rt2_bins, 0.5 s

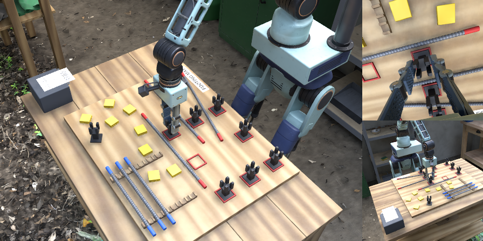R 543 23 921, 0 0 -100, -1 -100 0, 34. Base. Camera 1027 765 1893, -39 -55 -73, -82 57 0

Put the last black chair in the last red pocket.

0 128 128 137 128 128 128 174 128 128 128
